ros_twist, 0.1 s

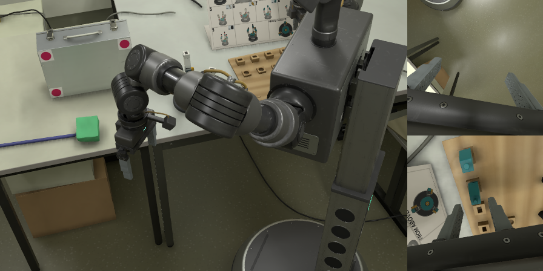R 305 -709 115, -1 0 -100, -67 75 0, 44. L 359 455 483, 0 0 -100, 0 100 0, 110. Base. Camera -198 1213 1494, 31 -63 -71, -91 -42 -3

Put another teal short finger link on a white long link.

right_twist: {linear: {x: 0.001, y: 0.000, z: -0.068}, angular: {x: 0.00, y: 0.00, z: 0.00}}
right_gripper: {position: 0.044}
left_twist: {linear: {x: 0.000, y: 0.000, z: 0.000}, angular: {x: 0.00, y: 0.00, z: 0.00}}
left_gripper: {position: 0.110}
cmd_vel: {linear: {x: 0.000, y: 0.000}, angular: {z: 0.00}}
